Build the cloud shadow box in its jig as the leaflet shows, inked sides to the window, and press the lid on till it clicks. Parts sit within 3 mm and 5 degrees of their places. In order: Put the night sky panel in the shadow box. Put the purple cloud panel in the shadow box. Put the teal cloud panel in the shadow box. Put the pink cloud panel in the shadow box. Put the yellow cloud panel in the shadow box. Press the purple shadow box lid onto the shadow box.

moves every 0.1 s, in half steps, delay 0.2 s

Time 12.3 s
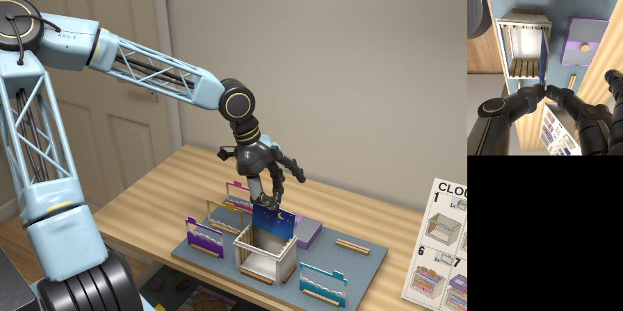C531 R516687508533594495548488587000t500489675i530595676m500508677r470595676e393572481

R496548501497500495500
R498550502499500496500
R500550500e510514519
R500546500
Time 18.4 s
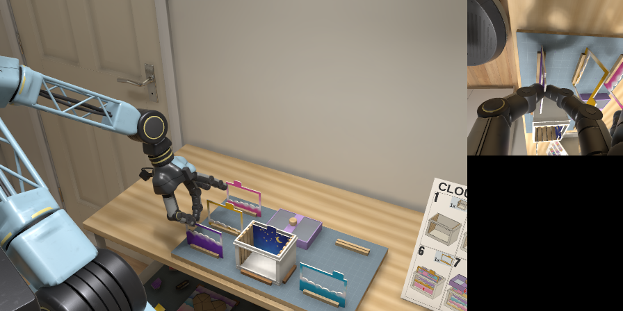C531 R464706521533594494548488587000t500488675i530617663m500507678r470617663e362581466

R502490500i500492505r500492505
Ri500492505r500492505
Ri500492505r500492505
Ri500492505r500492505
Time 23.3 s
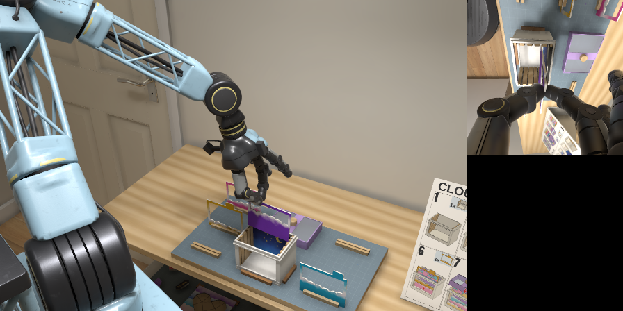C531 R507682508529596497549488586000t500488675i530599675m500507677r470599675e396552483

R500512498
R496518501498500498500
R493526505495500493500e483524513
R490536506496500491500e479534520
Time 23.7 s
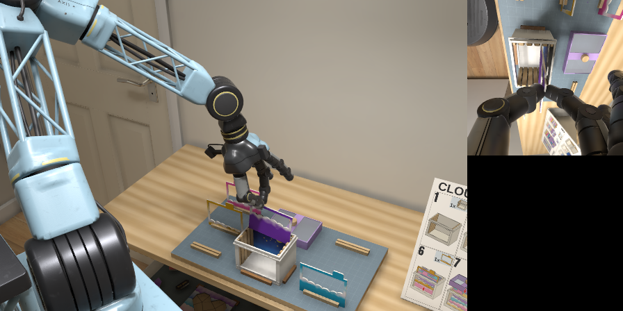C531 R508685508529596497549488586000t500488675i530599675m500507677r470599675e396554485

R493544505495500493500e482538525
R495548503497498495500
R498552502
R498548500500500498500
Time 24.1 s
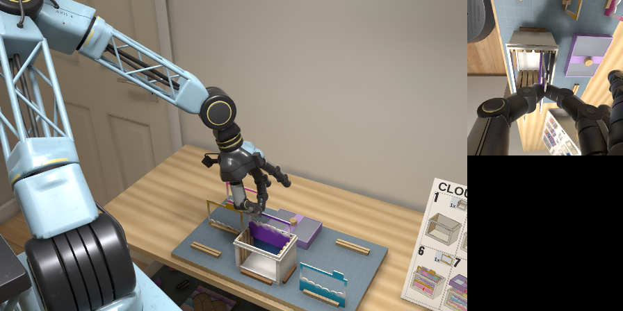C531 R506694509534594494548488587000t500488675i530599675m500507677r470599675e393561490

R500544498
R500532500
R500522500
R500510500
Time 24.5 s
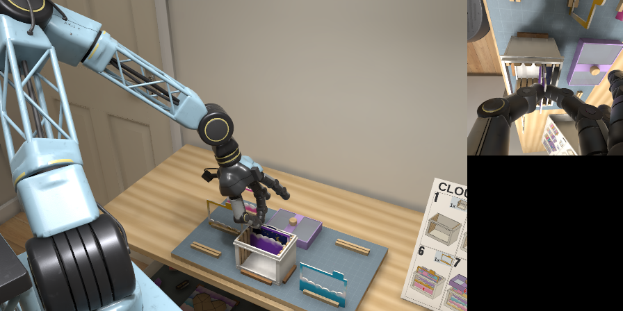C531 R506703509535594494548488587000t500488675i530599675m500507677r470599675e395565494

hold
hold
hold
R500502500t500511496m500483492
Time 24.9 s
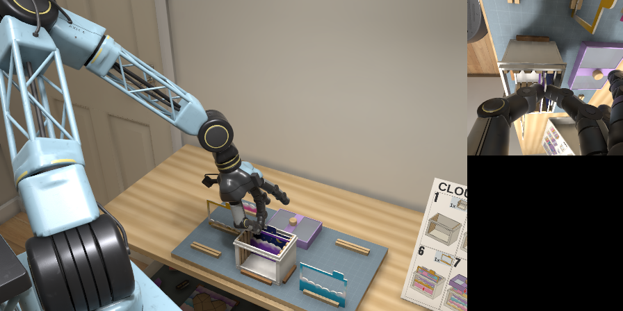C531 R506705509535594494548488587000t500488675i530599675m500507677r470599675e396566495

Rt500501500m500499500
R500502498t500499500m500501500
R500502498
Rt500499499m500500499
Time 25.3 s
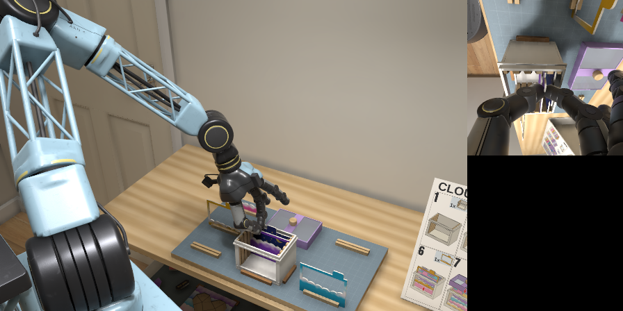C531 R506705509535594494548488587000t500487676i530599675m500509678r470599675e396566495

R500500500t500499499m500500499
R500492500t500495499i500502499m500504499r500502499
R500482500t500490500i500513492m500511500r500513492e498490491
R502468498t500490500i500514491m500511500r500514491e493484484
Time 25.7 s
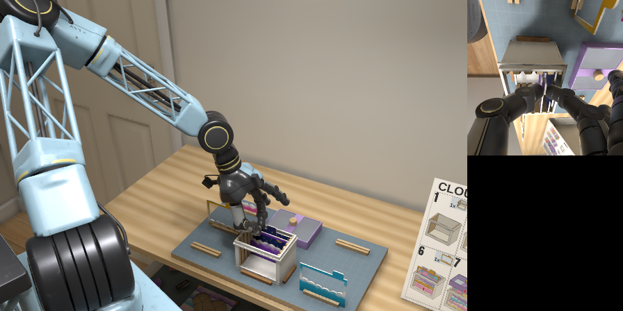C531 R506705509535594494548488587002t500485675i530599675m500510678r470599675e396566495

R508456492t500494501i500514491m500508501r500514491e492480480
R529454471t500498501i500513491r500513491e514472483
R551460452498500500500i500511491r500511491e543464489
R570478433
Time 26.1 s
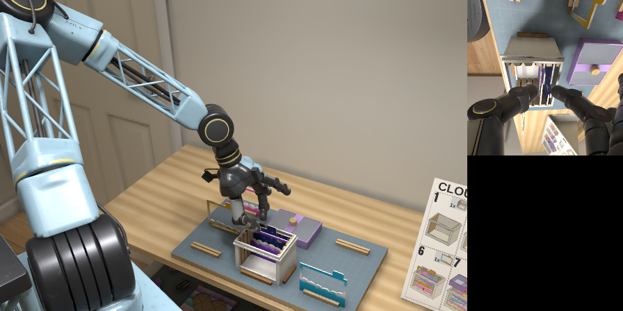C531 R508697507535594494548488587021t500477676i530616664m500521678r470616664e396561491

R575494428
R578502425i500505496r500505496e600468501
R580502425e606466494
R578500425e607466489
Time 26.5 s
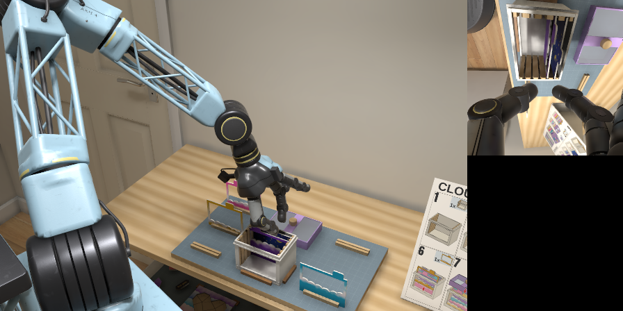C531 R523694493535594493548488587021t500477676i530619662m500521678r470619662e413553490

R576502424498500498500i500504496r500504496e606470484
R571506429e604474482
R565514438i500503497r500503497e600480481
R542526460498500498500i500504496r500504496e580494489
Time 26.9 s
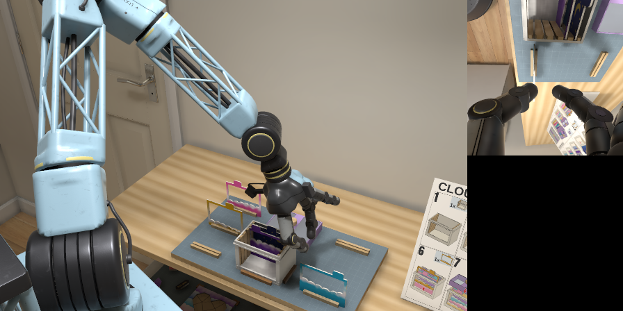C531 R539695478536593493547489587021t500477676i530622660m500521678r470622660e436547487

R518536482i500503497r500503497e556504498
R503526497e528506502
R498510500e510502500
Re502498498
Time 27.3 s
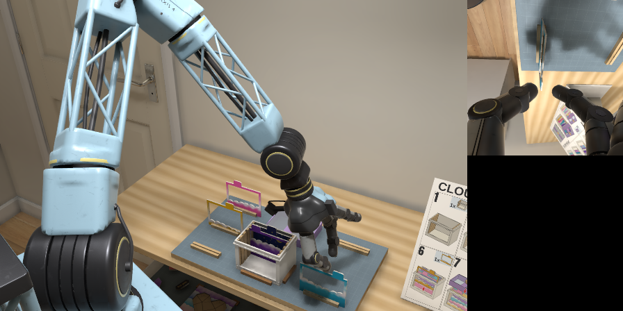C531 R545701472537593492547489587021t500477676i530621661m500521678r470621661e449547486

Ri500503497r500503497e500498498
Re500500500
Re500500500
R500500498t500502500i500505495m500498500r500505495
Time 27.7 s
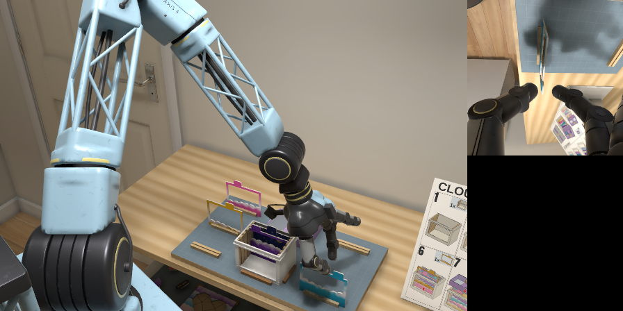C531 R545701472537593492547489587021t500477676i530620661m500521678r470620661e449546486

R512510492t500506500m500495500
R521520486
R521526486500502500500t500506500m500494500
R512522492t500506500m500494500
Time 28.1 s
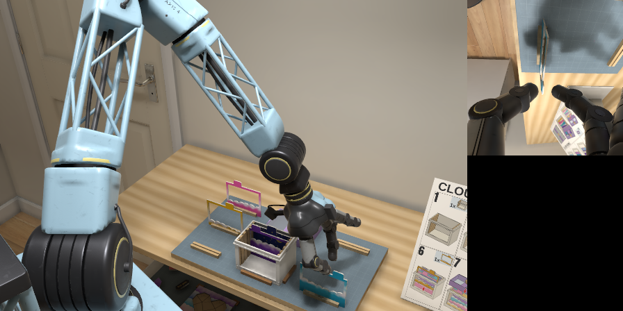C531 R547703471537593492547489587013t500481676i530619662m500517678r470619662e454546486

R502516498t500506500m500494500
R500510500t500506500m500494500
Rt500506500m500494500
Rt500504498m500494497
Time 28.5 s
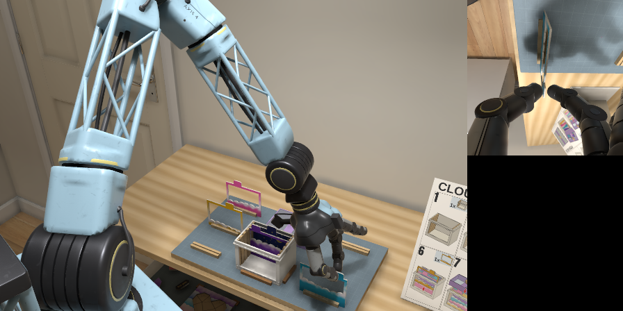C531 R549707470537593492548489587002t500486676i530619662m500512678r470619662e460547485

Rt500511494i500502498m500481490r500502498
Rt500519489i500498501m500470482r500498501
Rt500521489i500495504m500468481r500495504
Ri500494504m500468481r500494504
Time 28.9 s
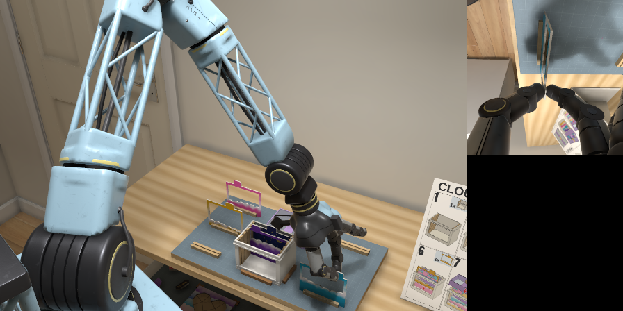C531 R548707470537593492548489587000t500489675i530618663m500509678r470618663e460547485

R500498498i500496503r500496503
R500486498i500498501r500498501
R500468500
R500448500i500501499r500501499
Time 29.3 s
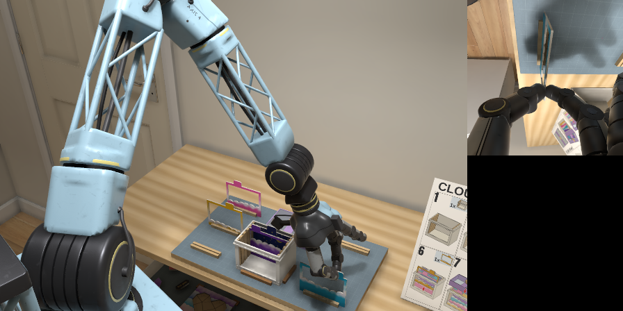C531 R549706470537593492548489587000t500490675i530607671m500509677r470607671e459547485

R500434500e427492505
R500420502e422484493
R497408505e414484489
R484412515e406492492
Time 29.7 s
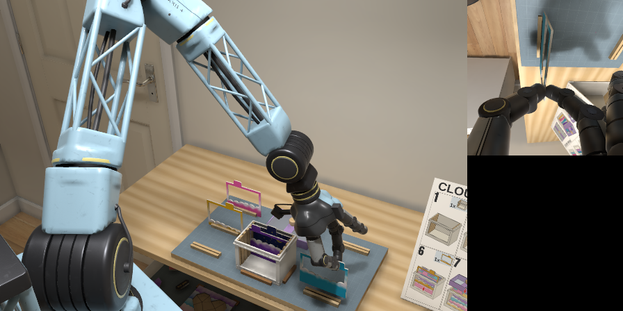C531 R548693470537593492548488587000t500490675i530604673m500509677r470604673e445544485

R471422529e402500497
R457438540500500502500
R441456555501500504500
R428476566501500504500e403522503
